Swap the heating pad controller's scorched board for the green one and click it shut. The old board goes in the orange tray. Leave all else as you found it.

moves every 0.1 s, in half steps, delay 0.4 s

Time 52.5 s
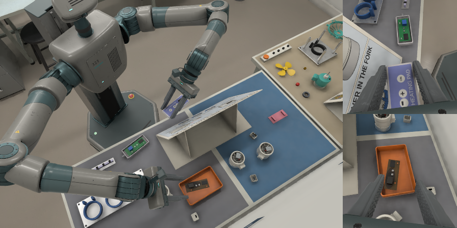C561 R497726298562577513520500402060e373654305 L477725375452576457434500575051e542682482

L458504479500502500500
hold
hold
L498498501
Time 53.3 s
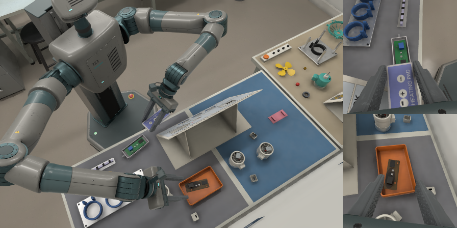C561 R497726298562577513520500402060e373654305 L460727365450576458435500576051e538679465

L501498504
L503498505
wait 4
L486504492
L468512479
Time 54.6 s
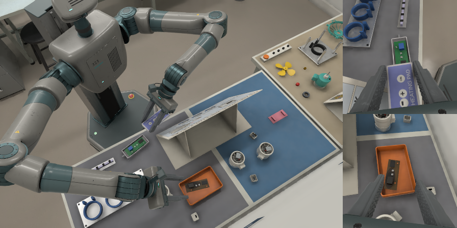C561 R497726298562577513520500402060e373654305 L458728363450576458436500576051e536679461

L411550431e444518400
L428556446e453528419
L448562461500502500500e466536441
L470556480e482538466
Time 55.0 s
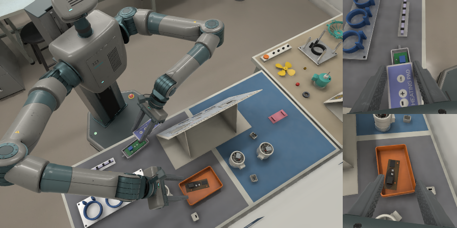C561 R497726298562577513520500402060e373654305 L446734353450576459436500577051e530680446

L486548492e491532481
L494534498
L498524501
L499520504
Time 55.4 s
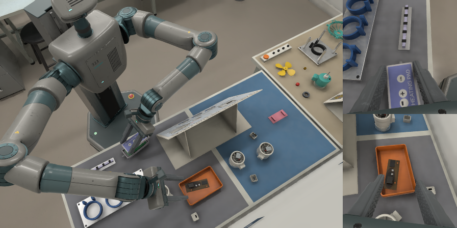C561 R497726298562577513520500402060e374654305 L434743344450576459437500577051e523685435

L499516502
L499514502
L499512502
L499512502
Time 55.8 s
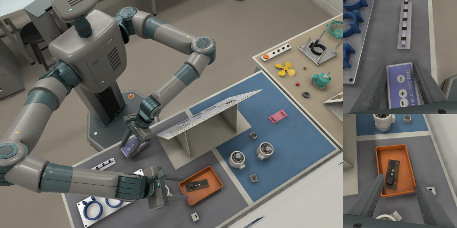C561 R497726298562577513520500402060e374654305 L433749343449576460437499578051e523688434

L499510502
L499504502
L499496502
L499488502
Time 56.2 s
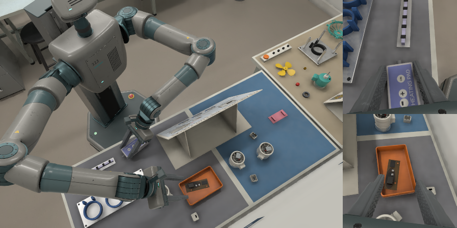C561 R497726298562577513520500402060e374654305 L433750343450576460437499578051e523688434

L499480502
L499478502
hold
hold
hold
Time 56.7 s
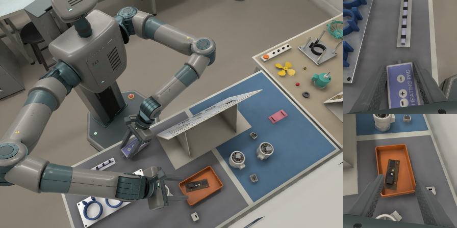C561 R497727298562577513520501402060e374654305 L433749343449576460437499578051e523688434

hold
L499504504
L499510504
L499514504
L499512502500500500525
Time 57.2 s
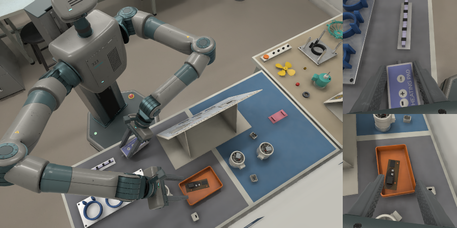C561 R497726298562577513520500402060e374654305 L433747343450576460437500578051e523687434

hold
hold
hold
L501496504
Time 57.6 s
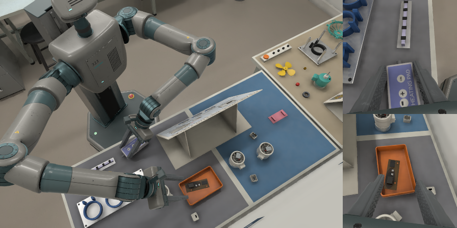C561 R497726298562577513520500402060e374654305 L433749343449576460437499578056e523688434

L501480504
L500458506
L498432516
L495416528
L491410541e509440527
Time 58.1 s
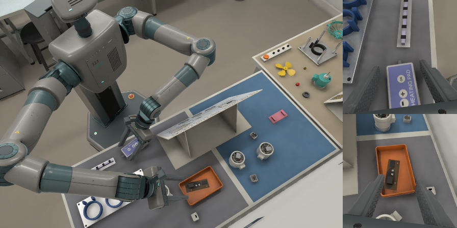C561 R497726298562577513520500402060e374654305 L433750343449576460437499578076e523688434

L492414547
L492426545
L492442539
L495464528
